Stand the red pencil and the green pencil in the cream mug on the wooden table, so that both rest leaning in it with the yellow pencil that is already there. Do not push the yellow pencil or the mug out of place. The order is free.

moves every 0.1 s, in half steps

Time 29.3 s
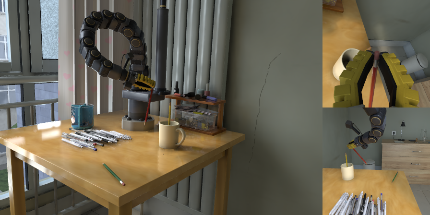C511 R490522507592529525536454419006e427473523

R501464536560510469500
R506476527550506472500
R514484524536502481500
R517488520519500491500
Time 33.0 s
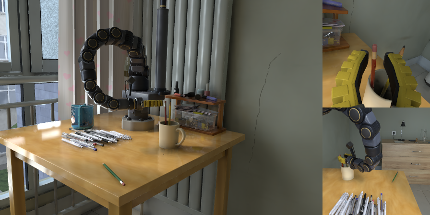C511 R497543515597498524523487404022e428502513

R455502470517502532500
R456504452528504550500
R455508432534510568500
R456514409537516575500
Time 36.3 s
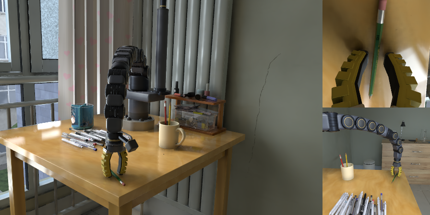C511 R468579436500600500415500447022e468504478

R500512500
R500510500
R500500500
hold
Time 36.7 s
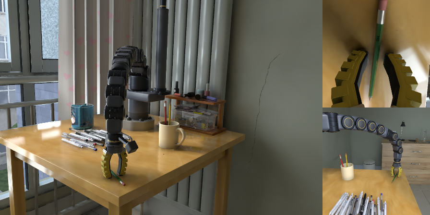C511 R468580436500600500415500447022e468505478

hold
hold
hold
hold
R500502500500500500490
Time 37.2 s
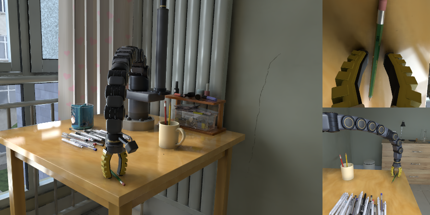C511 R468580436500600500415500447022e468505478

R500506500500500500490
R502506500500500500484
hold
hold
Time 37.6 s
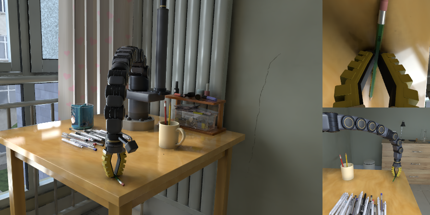C511 R468580436500600499415499447003e468504477

hold
hold
hold
R494504515
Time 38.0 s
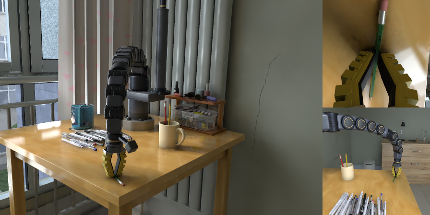C511 R468579436500600499415499447001e468504477

R484500531
R476504542
R474506540
R479506534
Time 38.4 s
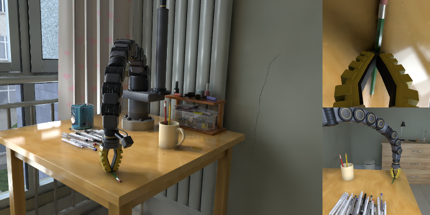C511 R465579442500600499415499447000e466498480

R482506531
R489506520
R493506509
hold
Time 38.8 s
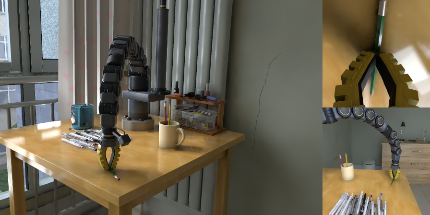C511 R462579446500600499415500447000e464495481

hold
R500500500500500500500
hold
hold
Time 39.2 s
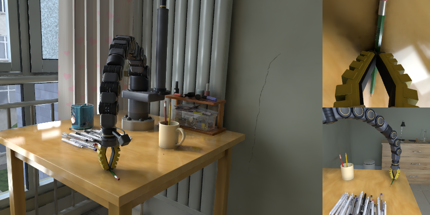C511 R462579446500600499415500447000e464495481

hold
R500500500
hold
hold
hold
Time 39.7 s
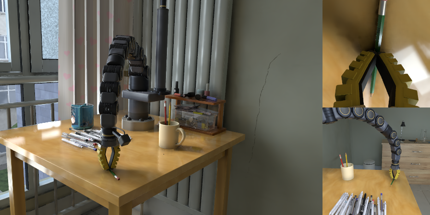C511 R462579446500600499415500447000e464495481

R500500500500500500526
hold
hold
hold
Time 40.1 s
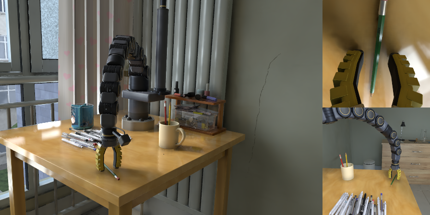C511 R462579446500600499415500447034e464495481

R502496498
R506486489502500500500
R515478476
R524482458
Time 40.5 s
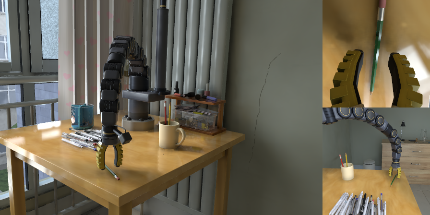C511 R464576443500600500415500447034e465495480

R531492449
R527496453
R522502468
R510500482
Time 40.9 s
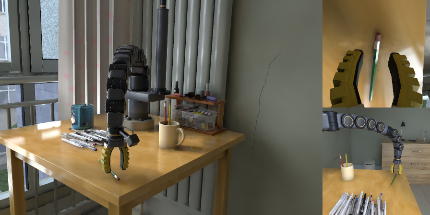C511 R469575435500600500415500447034e468502477

R503500495502500500500
R500500500
hold
R502500498498500500486
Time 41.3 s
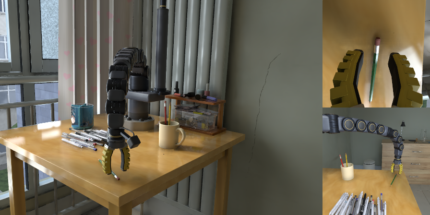C511 R470575434500600501415501447034e469504477

R503500495
R503502493
R503506491498500500500
R505508493
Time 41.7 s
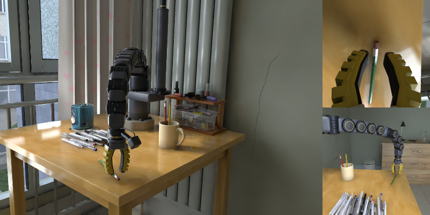C511 R470575432500600500415500447022e469506476

R504510497
R502510498
R500510498
R500510500
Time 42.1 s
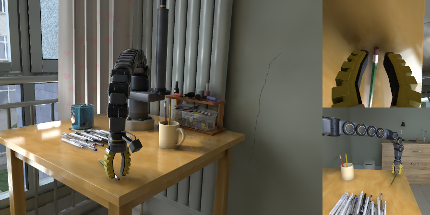C511 R471577432500600500415500447022e470509476

R500508500
R500508500
R500510500
R500510500
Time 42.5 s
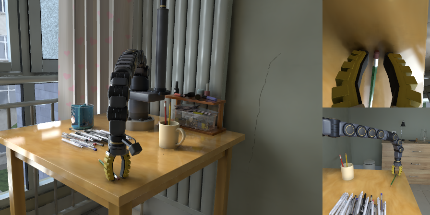C511 R471580432500600500415500447022e470511476

R500500500
hold
hold
hold
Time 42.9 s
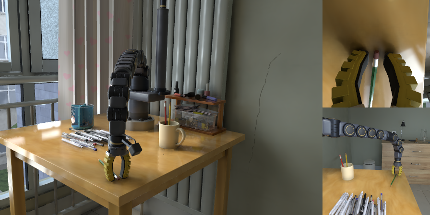C511 R471580432500600500415500447022e470511476

hold
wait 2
R502506498
R502510500500498500490
R502512500498498500490
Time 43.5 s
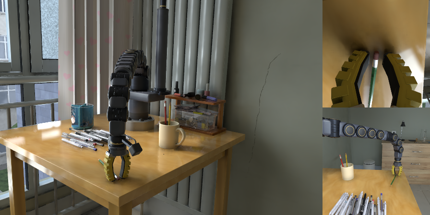C511 R471580432500600499415499447017e470511476

R500512500500500500481
hold
hold
hold
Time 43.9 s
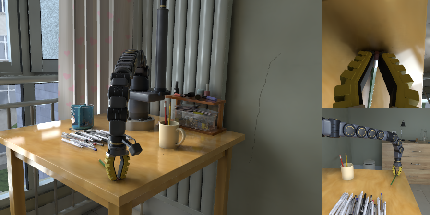C511 R471580431500600499415499447004e470511476

hold
hold
R500500500
hold
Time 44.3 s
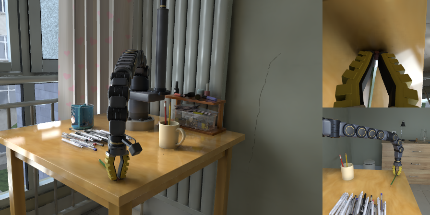C511 R471579431500600499415499447002e470511476

hold
hold
R500500500
hold
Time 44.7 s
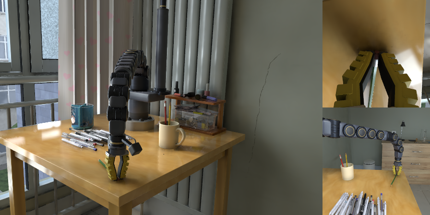C511 R471579431500600499415499447000e470511476

hold
hold
hold
R500504502500500500506
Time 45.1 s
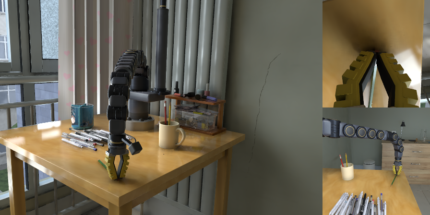C511 R471579431500600499415499447000e470511476

hold
hold
hold
R500502502500500500514
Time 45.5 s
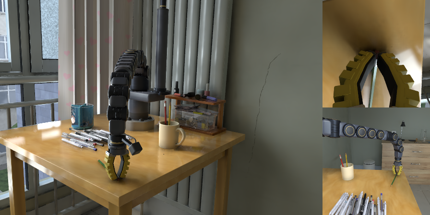C511 R471579431500600499415499447011e470511476

hold
hold
hold
R500500498
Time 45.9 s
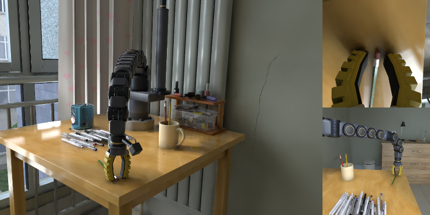C511 R471579431500600499415499447022e470511476

R498510502
R499520506
R499520506502500500500
R499520506502500500490
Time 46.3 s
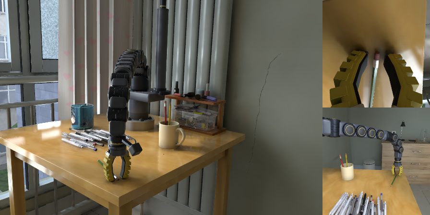C511 R471580431500600498415499447023e470511476

R499520506502500500490
R499520506502500502490
R499522506502500502491
R499520506502500500491
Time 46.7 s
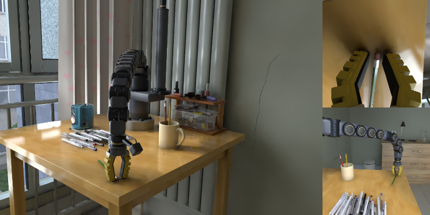C511 R471580431500600498415499447016e470510476

R497522507502500500493
R497522507502500500494
hold
hold
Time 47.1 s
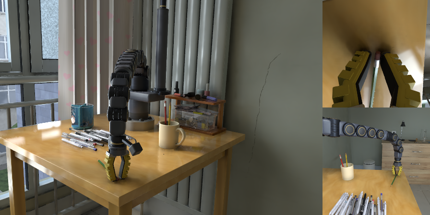C511 R471580431500600498415499447011e470510476

R500500500500500500500
hold
hold
hold
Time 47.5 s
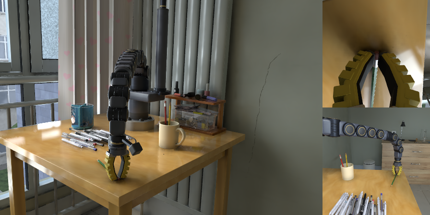C511 R471580431500600499415499447006e470510476

hold
R500500500
hold
hold
hold
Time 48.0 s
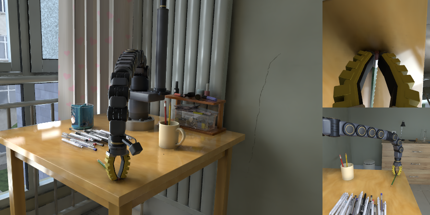C511 R471580431500600498415499447006e470510476

R500500500500500500497
hold
hold
hold
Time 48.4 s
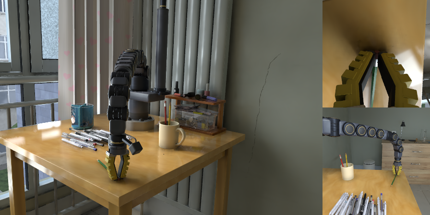C511 R471579431500600498415499447001e470510476

R500500500
hold
hold
hold
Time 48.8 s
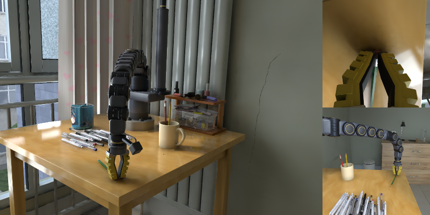C511 R471579431500600499415499447000e470510476

R500500500500500500505
hold
hold
R500508500
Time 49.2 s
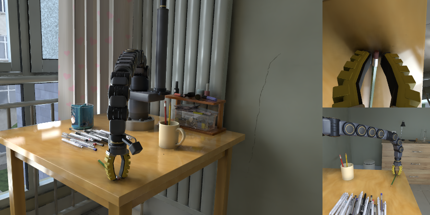C511 R471579431500600499415499447013e470510476

R499522504502500502487
R499522504
R499522504
R499522506
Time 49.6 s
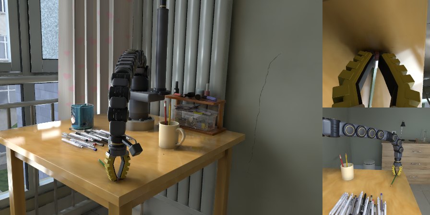C511 R471580431499600499415499447005e470511476

hold
hold
R500500500500500500500
hold
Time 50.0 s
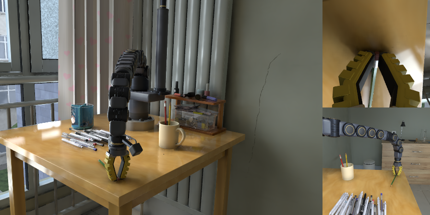C511 R471580431499600499415499447003e470510476

hold
hold
R500500500
hold
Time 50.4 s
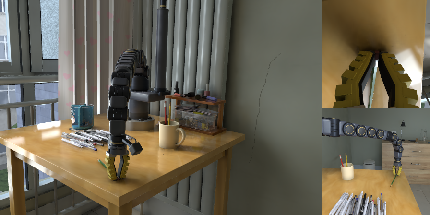C511 R471579431499600499415499447002e470510476

hold
hold
R500500500
hold
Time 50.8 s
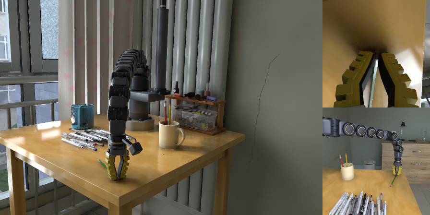C511 R471579431499600499415499447001e470510476

hold
hold
hold
R500500500500500500506
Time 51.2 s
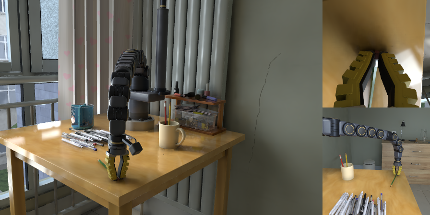C511 R471579431499600499415499447001e470510476

hold
hold
hold
hold
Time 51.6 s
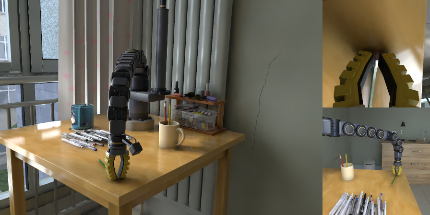C511 R471579431499600499415499447005e470510476

hold
R501478506503496491500
R502454512506490483500
R505430521505478469500
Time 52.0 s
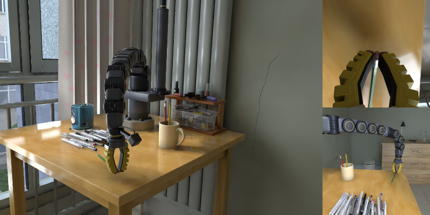C511 R471573433508600501419507442005e467505477

R513416534507468452500
R517400546504462443500
R525396561500460435500
R531396572496462434500
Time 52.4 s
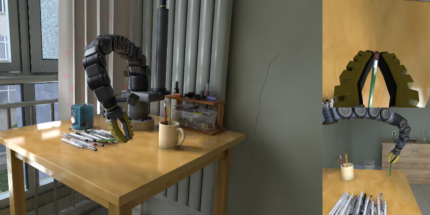C511 R475555442542590508443533425005e454488481

R534402580494464434500
R535408586490468435500
R538412589486470435500
R540416593482474434500
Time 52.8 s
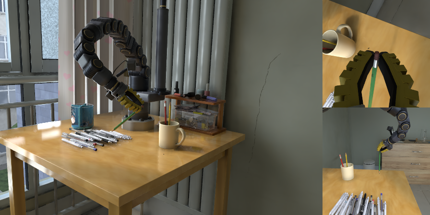C511 R483533463579559518486545412005e447475490

R540422595480476430500
R543432599477480427500
R543440599475484425500
R540454591476490433500
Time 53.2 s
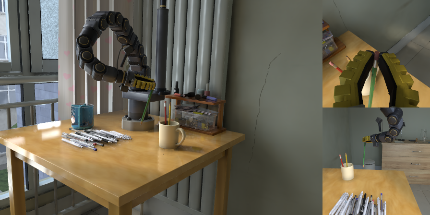C511 R492519484596516522517527405005e442471498

R534468576480494446500
R527482559487496468500
R519492544494498485500
R509498523
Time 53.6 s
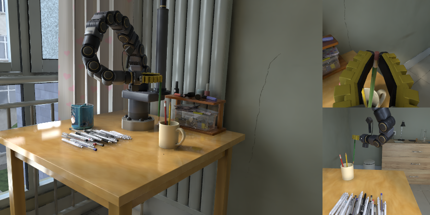C511 R497516495597498523523514404005e441474502

hold
hold
R516502500
R533506501
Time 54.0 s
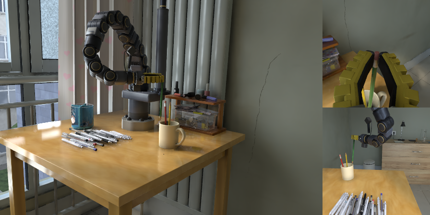C511 R500516495597498524524515404005e442474502

R540510500
R538516500500502500500
R529532502
R515546504
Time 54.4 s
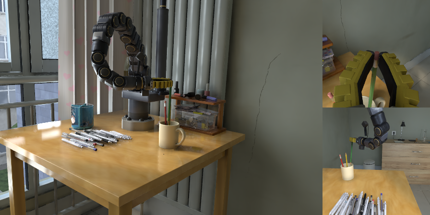C511 R506521495597497523523515404005e447477499

R507556503
R502560502
R500560502
R499556504
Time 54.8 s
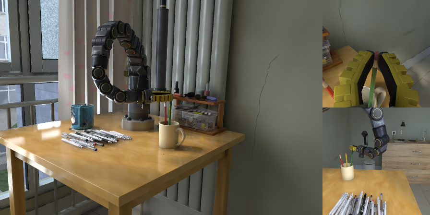C511 R507534496597497523523515404005e447489495

R498546502
R500534500
R500528500
R500522502
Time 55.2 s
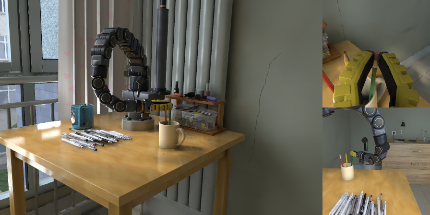C511 R507541496597498523523515404005e447496494

R500512502
R500502500500500500514
hold
hold
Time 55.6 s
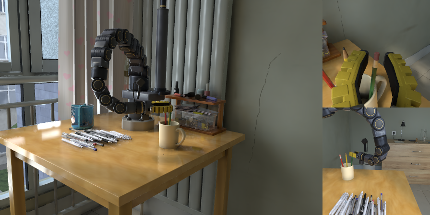C511 R507542496597498523523515404022e447498493

hold
hold
R502500498
hold
R500500498
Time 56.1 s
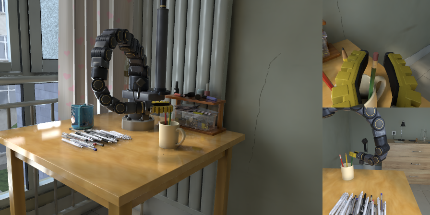C511 R507542496597498523523515404022e447498493

hold
hold
hold
R483500496
R467500493
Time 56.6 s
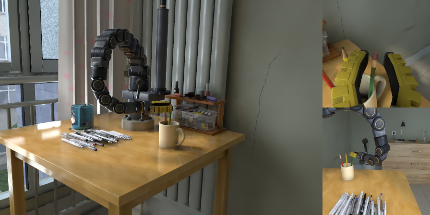C511 R505542495597497523523514404022e446498493

R456496490
R452492487
R445478486
R441466486
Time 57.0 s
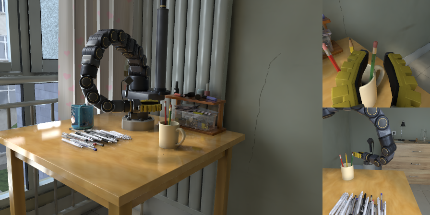C511 R495540493597498523523515404022e438496495

R444462488
R450464487500500500540
R462470489500500500540
R473480494500500500540
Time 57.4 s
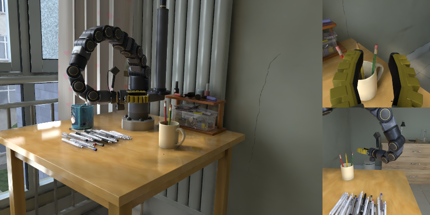C511 R484532490597498523523515404046e431490498

R486492498500500500540
R496498499502500500522
hold
hold
